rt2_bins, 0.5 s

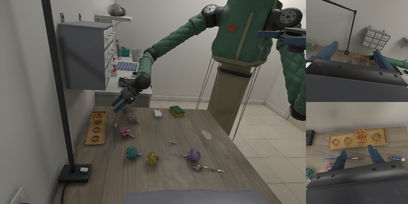R 952 -313 104, 63 -36 -69, -52 -85 -4, 65. L 802 265 540, 70 -71 -7, -71 -70 5, 110. Camera 1479 322 557, -72 -53 -44, -62 78 10

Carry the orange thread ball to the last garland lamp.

0 147 103 108 105 109 140 103 129 127 128 128 128 128 0
